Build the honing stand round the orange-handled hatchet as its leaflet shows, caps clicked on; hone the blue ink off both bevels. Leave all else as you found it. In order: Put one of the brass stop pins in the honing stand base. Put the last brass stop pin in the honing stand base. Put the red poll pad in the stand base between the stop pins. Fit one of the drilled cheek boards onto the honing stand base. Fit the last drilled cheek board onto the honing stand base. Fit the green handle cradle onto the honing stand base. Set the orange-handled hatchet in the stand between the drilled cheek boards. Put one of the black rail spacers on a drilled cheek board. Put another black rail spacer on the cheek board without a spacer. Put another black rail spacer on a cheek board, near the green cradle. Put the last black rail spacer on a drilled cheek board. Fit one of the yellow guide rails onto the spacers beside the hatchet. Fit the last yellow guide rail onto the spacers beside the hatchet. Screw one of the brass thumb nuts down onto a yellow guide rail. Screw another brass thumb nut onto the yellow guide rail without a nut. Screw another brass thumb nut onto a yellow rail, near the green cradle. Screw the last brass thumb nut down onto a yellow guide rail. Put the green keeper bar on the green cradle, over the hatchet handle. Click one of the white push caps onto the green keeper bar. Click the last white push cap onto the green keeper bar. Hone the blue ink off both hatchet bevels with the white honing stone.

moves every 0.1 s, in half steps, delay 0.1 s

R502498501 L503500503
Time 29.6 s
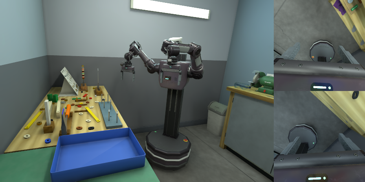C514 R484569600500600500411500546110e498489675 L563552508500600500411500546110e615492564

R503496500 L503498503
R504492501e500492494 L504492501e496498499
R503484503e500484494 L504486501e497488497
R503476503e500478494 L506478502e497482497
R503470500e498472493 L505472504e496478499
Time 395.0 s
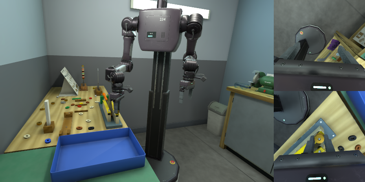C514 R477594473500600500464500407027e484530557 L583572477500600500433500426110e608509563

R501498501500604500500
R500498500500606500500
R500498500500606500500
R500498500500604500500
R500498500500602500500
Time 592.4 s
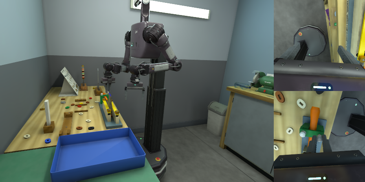C514 R446590563499600500582501557016e476544643 L503587516500600500400500493110e581524561

R502510502
R502510502
R502510502
R500512502
R500508500
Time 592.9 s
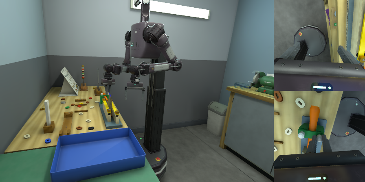C514 R446592564499600500582500557016e479544642 L503587516500600500400500493110e581524561

hold
hold
hold
R502506502
R502510502
R502514502
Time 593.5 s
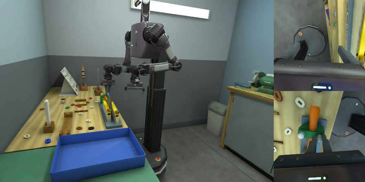C514 R446592563499600500582501557016e479544642 L503587517500600500400500494110e581524561

R500516502
R500520502
hold
R500520502
hold
R500512502
R500504502
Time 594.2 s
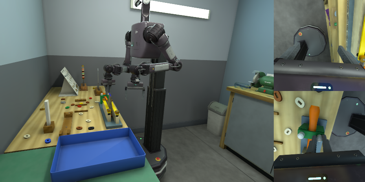C514 R446593563499600500582501557016e479544642 L503587517500600500400500493110e581524561

R500500502
R500498500
R500496500
R500496500498498500500
hold
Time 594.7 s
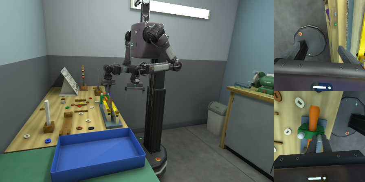C514 R446593563500600500582500557016e479544642 L503587516500600500400500493110e581524561

hold
R500498500500500500510
R500500500
hold
R500496502
R502482504
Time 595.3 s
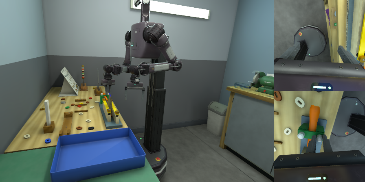C514 R446592563500600500582500557026e479544642 L503587516500600500400500494110e581524561

R504466510
R505466526500494500500
R508474544500486500514
R513478569500478500500
R515476587500476500500
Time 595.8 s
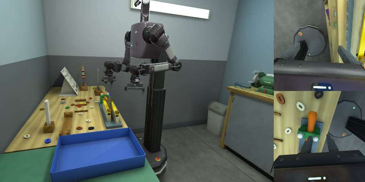C514 R448584575500600500574500567040e477542653 L503587516500600500400500494110e581524561

R515480595500480500500
R514488597500488500500
R516494597
R516498597502498500500
R514506597
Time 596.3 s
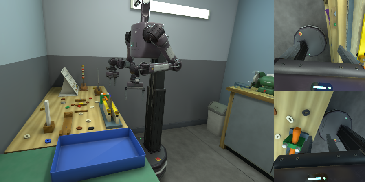C514 R451582599500600499569501573040e488535675 L503587517500600500400500493110e581524561

R516512597
R517518593
R513522587
R511520570e597484468
R510516550
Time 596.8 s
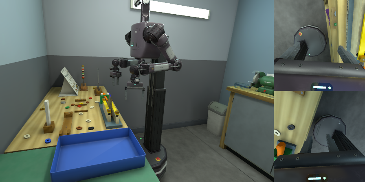C514 R455586623500600499569501573040e517527677 L503587517500600500400500493110e581524561

R505510526
R502506508
hold
hold
hold
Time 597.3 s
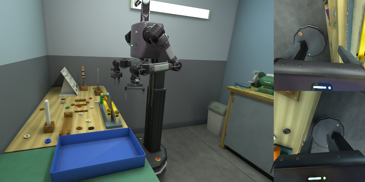C514 R455587627500600500569501573040e522526673 L503587517500600500400500494110e581524561

hold
E508502
E530506
E563513
E595520
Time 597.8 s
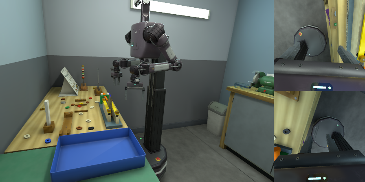C514 R455587627500600500569500573040e522526673 L503587517500600500400500494110e581524561

E618525
E627527
E619525
E596520
E562513
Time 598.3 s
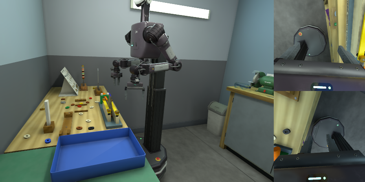C514 R455587627500600500569500573040e522526673 L503587517500600500400500493110e581524561

hold
hold
hold
hold
hold
hold
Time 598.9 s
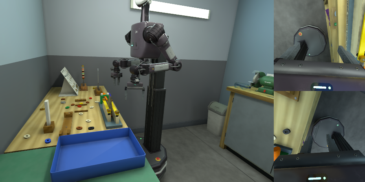C514 R455587627500600500569500573040e522526673 L503587517500600500400500494110e581524561

hold
B500501495
B499502485
B499503471
B499504459
B499506448
B498507439
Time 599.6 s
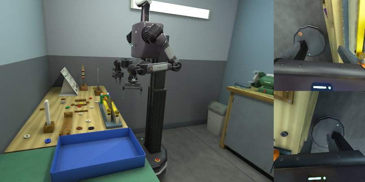C514 R460587632500600500576500565040e533526672 L496587518500600500400500503110e577524553

B498508432
B498508429
B498509426
B498509426
B498508428
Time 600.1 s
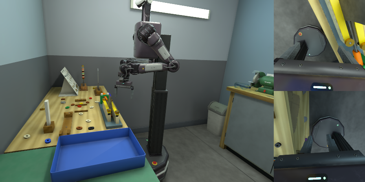C514 R475587645500600500590501543040e556526663 L480587526500600500405500530110e567524537

B498507432
B498507439
B498506448
B499505459
B499503470
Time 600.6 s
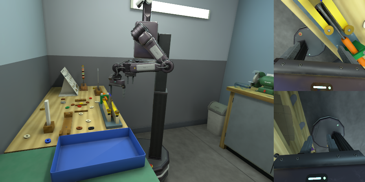C514 R491587653499600500598501521040e573526652 L467587535500600500414500551110e556524527

B499502483
hold
hold
hold
hold
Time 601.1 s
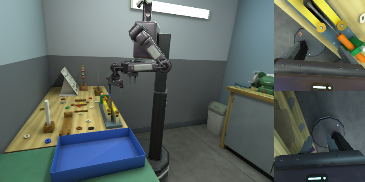C514 R494587654499600500599501516040e575526651 L465587538500600500417500555110e554524526

L480482479498494501500
L461464458496486501460
L445450446495480503460
L437444437493478502460
L432444432493476502500
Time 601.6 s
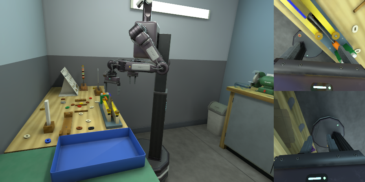C514 R494587654499600500599501516040e575526651 L456578528499600497411500545110e544532529

L431446430493476504500
L431454428491476504460
L428462423491476502460
L426472422491476502470
L424482422491476502500
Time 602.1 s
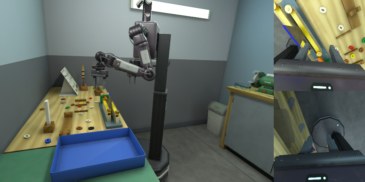C514 R494587654500600500599501516040e575526651 L436566508498599490403500523044e519542522

L424490422491476502500
L426494422491478502500
L426498422491478502500
L424502422491476502500
L424504422491476502500
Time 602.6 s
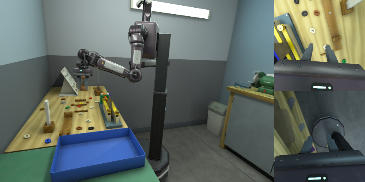C514 R494587654500600500599500516040e575526651 L415564486501598482400501501036e495541511

L426506422492478500500
L426508422492478500500
L426510424492478500500
L427514427492478500500
L431514430492480500500
